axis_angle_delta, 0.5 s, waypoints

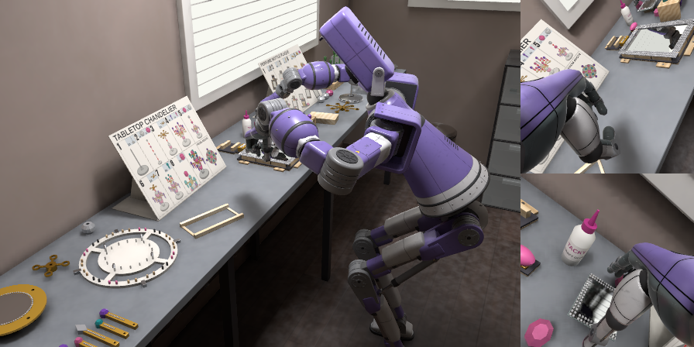R 594 -358 55, 0 0 -100, 98 -21 0, 96, tips 15 -12 123, 21 104 125, 4 106 126, -12 107 121. L 471 231 152, 0 0 -100, -70 71 0, 11, tips 17 -28 107, 18 -65 108, 7 -43 74, -10 -40 66. Base. Camera 76 1629 827, 25 -86 -45, -97 -26 -3

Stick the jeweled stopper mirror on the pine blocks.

right position: 0.2 0.2 -2.2; rotation: 0.03 -0.71 -0.70 0.3; thumb: 0.0 0.0 0.0; index: 0.0 0.1 0.0; middle: 0.0 0.0 0.0; ring: 0.0 0.0 0.0
left position: -0.1 0.0 0.0; thumb: 0.0 0.0 0.0; index: 0.0 0.0 0.0; middle: 0.0 0.0 0.0; ring: 0.0 0.0 0.0
base: 0.0 0.0 0.0
